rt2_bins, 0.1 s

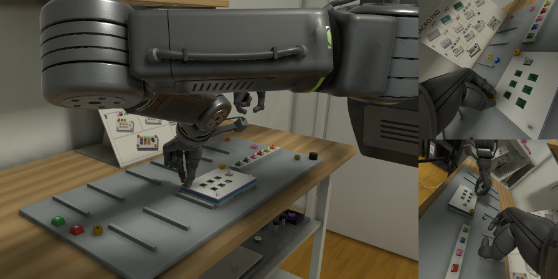R 442 -127 139, 0 0 -100, 34 94 0, 11, tips 15 23 90, 14 56 91, 6 36 62, -8 34 55, -18 33 50. L 430 117 49, 0 -1 -100, -90 44 0, 7, tips 10 -28 105, 21 -46 106, 7 -50 105, -8 -35 52, -19 -34 48. Base. Camera -41 673 361, 58 -76 -30, -79 -61 3

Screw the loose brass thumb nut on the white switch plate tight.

0 128 128 128 128 128 128 222 128 128 128 128 128 128 128 128 128 128 128 128 128 128 128 128 128 128 128 128 128 255 127 133 129 130 126 129 128 125 129 128 128 128 128 128 128 128 128 128
